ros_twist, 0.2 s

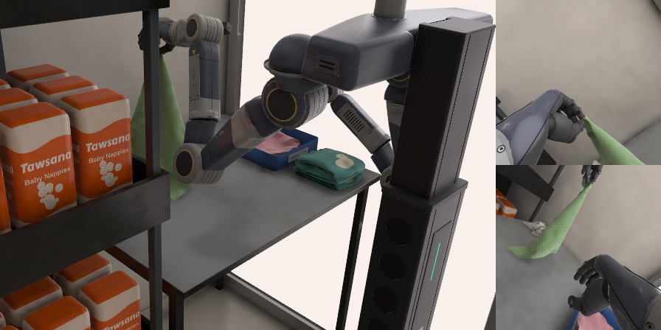R 442 -90 954, 36 16 -92, 84 37 40, 31, tips 14 24 125, 21 70 125, 4 70 125, -13 70 122, -27 72 109. L 604 143 1180, 60 -4 -80, -80 5 -60, 0, tips 15 -45 122, 21 -58 125, 4 -56 124, -13 -53 122, -28 -55 109. Base. Camera -556 1014 1560, 61 -66 -44, -71 -70 6

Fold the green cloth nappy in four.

right_twist: {linear: {x: 0.006, y: -0.007, z: -0.002}, angular: {x: 0.00, y: 0.00, z: 0.00}}
right_gripper: {position: 0.031}
right_thumb: {thumb_x: 0.000, thumb_y: 0.000, thumb_z: 0.000}
right_index: {index_x: 0.000, index_y: 0.000, index_z: 0.000}
right_middle: {middle_x: 0.000, middle_y: 0.000, middle_z: 0.000}
right_ring: {ring_x: 0.000, ring_y: 0.000, ring_z: 0.000}
right_little: {little_x: 0.000, little_y: 0.000, little_z: 0.000}
left_twist: {linear: {x: 0.004, y: -0.008, z: 0.008}, angular: {x: 0.00, y: 0.00, z: 0.00}}
left_gripper: {position: 0.000}
left_thumb: {thumb_x: 0.000, thumb_y: 0.000, thumb_z: 0.000}
left_index: {index_x: 0.000, index_y: 0.000, index_z: 0.000}
left_middle: {middle_x: 0.000, middle_y: 0.000, middle_z: 0.000}
left_ring: {ring_x: 0.000, ring_y: 0.000, ring_z: 0.000}
left_little: {little_x: 0.000, little_y: 0.000, little_z: 0.000}
cmd_vel: {linear: {x: 0.000, y: 0.000}, angular: {z: 0.00}}
